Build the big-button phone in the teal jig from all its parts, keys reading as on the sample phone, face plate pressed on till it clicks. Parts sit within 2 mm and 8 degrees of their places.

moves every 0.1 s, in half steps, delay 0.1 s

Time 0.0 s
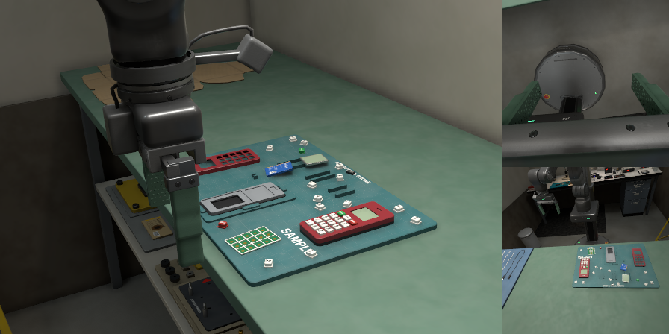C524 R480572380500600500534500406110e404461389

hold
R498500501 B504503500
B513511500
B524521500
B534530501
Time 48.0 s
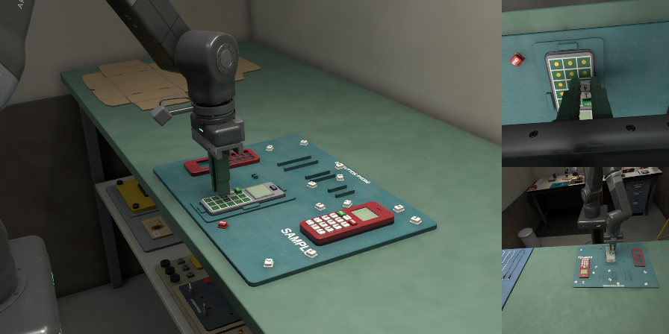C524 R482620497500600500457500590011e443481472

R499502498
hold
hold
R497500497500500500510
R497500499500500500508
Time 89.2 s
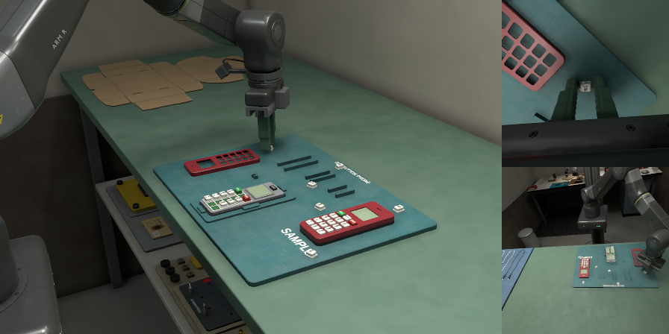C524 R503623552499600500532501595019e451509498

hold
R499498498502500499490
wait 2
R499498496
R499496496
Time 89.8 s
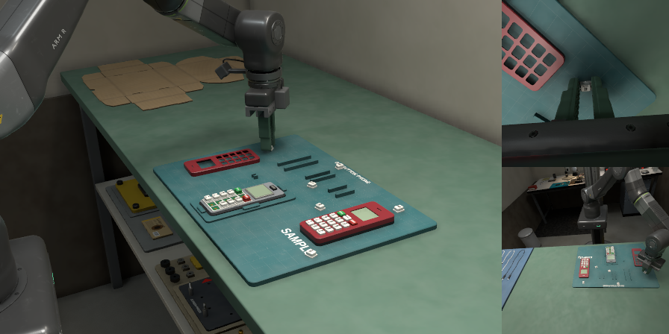C524 R503623552500600500532500595011e451509498

R499486498
R499474496500498500500
R493472481500494500500
R486478460500488500500
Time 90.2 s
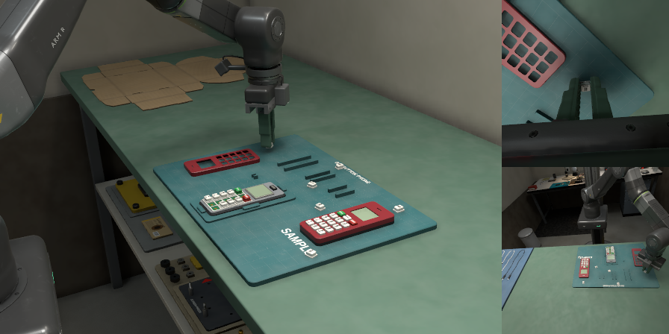C524 R503620552500600500531500595011e450508497

R475484430500478500500
R464488405500470500500
R460492393500466500500
R459496391500464500500
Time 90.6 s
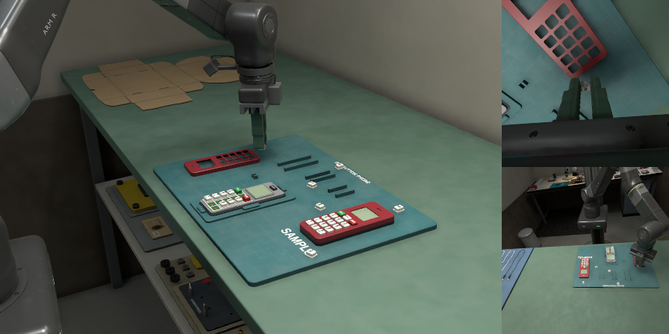C524 R498617538500600500517500599011e448497489

R461498391500464500500
R459498391500464500500
R460498393497464499500
R460498393497466499500
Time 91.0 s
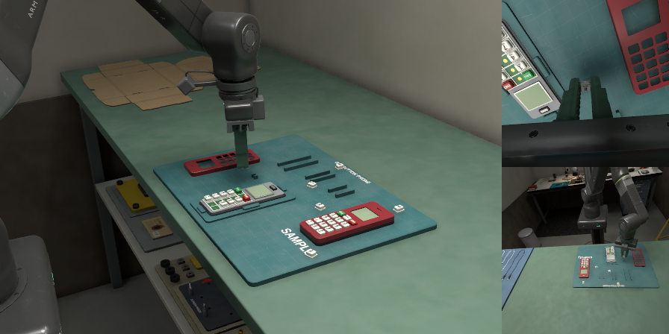C524 R490617515500600501490499600011e444486478

R460500393500466500500
R463502394500466500500
R471502417500474500500
R479502448498484501500
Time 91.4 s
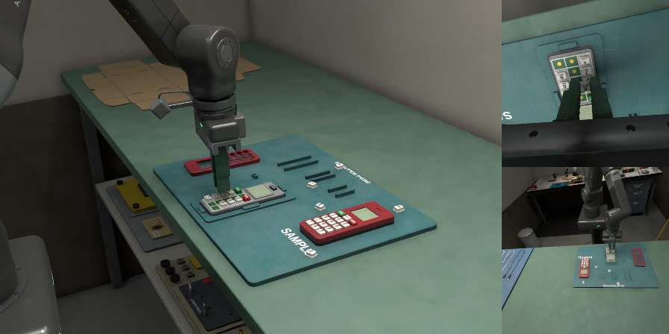C524 R482617493500600500465500594011e441478468

R491502475498492501500
R497502491
hold
hold
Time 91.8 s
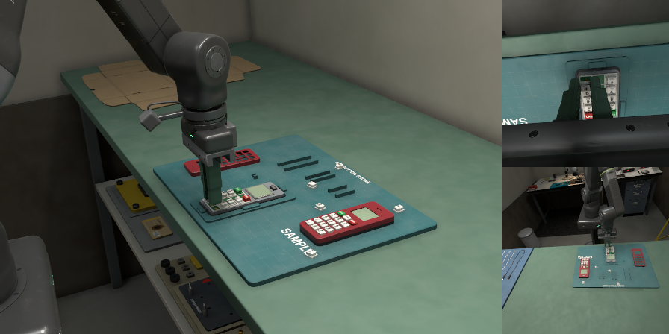C524 R479617486500600500458500591011e441477466

R498506501
R498514501
R499512498
R499506498
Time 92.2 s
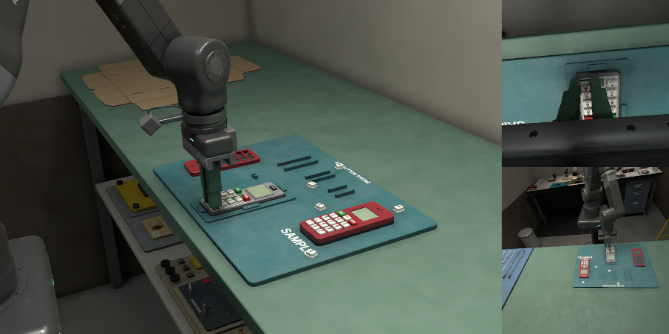C524 R479620486500600499458500591011e442478467

R499504498
hold
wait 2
R499500498500500500508
hold
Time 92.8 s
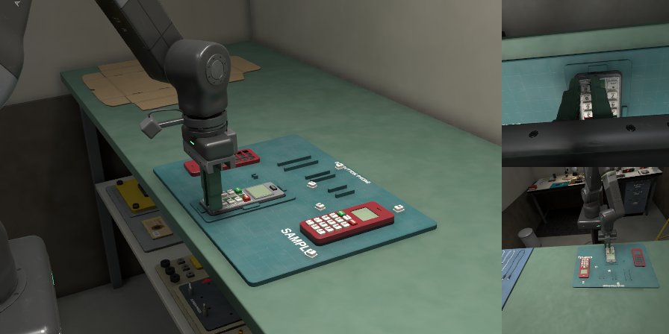C524 R479620486500600500458500591011e443479468

hold
hold
R497494499
R497484499
